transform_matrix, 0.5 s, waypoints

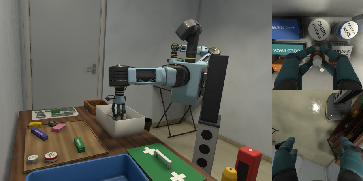R 263 -395 328, 0 0 -100, 0 100 0, 112, tips 19 -66 131, 19 66 131, -19 66 131, -19 -66 131. L 419 177 65, 0 0 -100, 86 -50 0, 11, tips 20 12 130, 19 -15 130, -19 -13 131, -19 12 130. Base. Camera -146 1064 439, 44 -88 -19, -88 -47 8
right matrix: -1.000 -0.001 -0.002 0.263 -0.001 1.000 0.001 -0.395 0.002 0.001 -1.000 0.328; gripper: 0.112; thumb: 0.019 -0.066 0.131; index: 0.019 0.066 0.131; middle: -0.019 0.066 0.131; ring: -0.019 -0.066 0.131
left matrix: 0.502 0.865 -0.003 0.419 0.865 -0.502 0.001 0.177 0.000 -0.004 -1.000 0.065; gripper: 0.011; thumb: 0.020 0.012 0.130; index: 0.019 -0.015 0.130; middle: -0.019 -0.013 0.131; ring: -0.019 0.012 0.130
base: 0.000 0.000 0.000

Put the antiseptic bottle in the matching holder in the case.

right matrix: -1.000 -0.001 -0.001 0.263 -0.001 1.000 0.001 -0.394 0.001 0.001 -1.000 0.328
left matrix: 0.509 0.861 -0.003 0.418 0.861 -0.509 0.001 0.176 -0.001 -0.003 -1.000 0.058; gripper: 0.000; thumb: 0.018 0.000 0.124; index: 0.020 0.007 0.119; middle: -0.018 0.010 0.119; ring: -0.018 -0.009 0.119
